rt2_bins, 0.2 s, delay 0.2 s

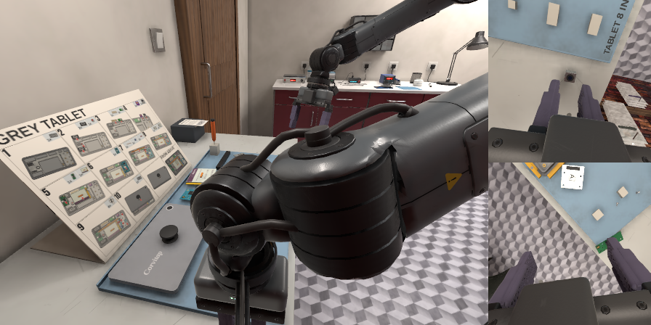R 110 -213 144, 18 21 -96, 76 -65 0, 94. L 270 349 61, 0 0 -100, -99 10 0, 27. Base. Camera 254 511 395, 7 -88 -47, -100 -8 -1

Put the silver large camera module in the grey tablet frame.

0 128 128 128 128 128 128 0 127 128 115 129 128 129 182 128 128 128
